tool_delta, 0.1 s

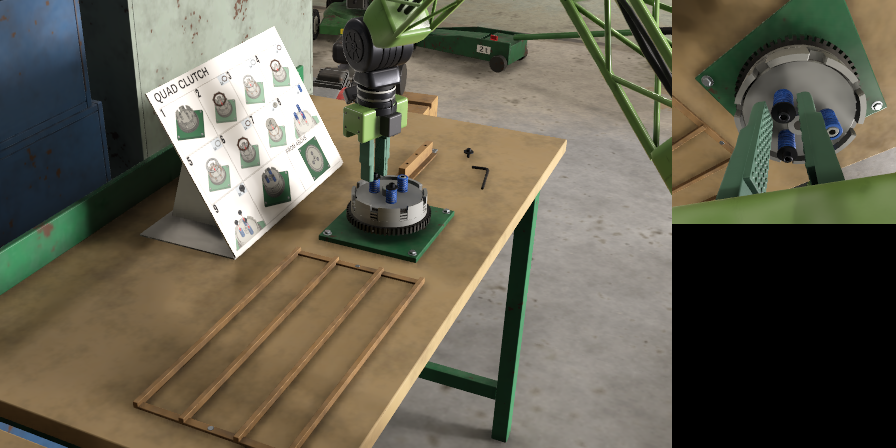R 69 676 1431, 0 100 0, 71 0 70, 24. Base. Camera 765, 0 47 88, 100 -1 0

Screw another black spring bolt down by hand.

R497498500500500500500 B500500500
